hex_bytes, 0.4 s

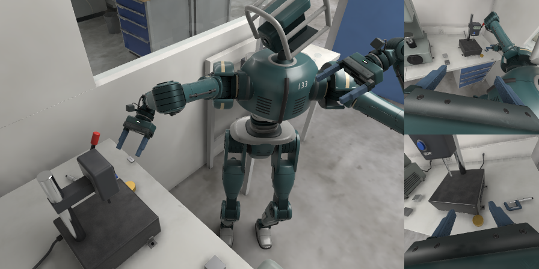R -273 746 736, -37 51 -78, -90 -1 43, 76. L 379 455 704, -85 47 -23, -25 1 97, 110. Camera 933, 0 67 74, 100 0 0

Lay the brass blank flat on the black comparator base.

7AD8048308008008005037A6802833800800800000
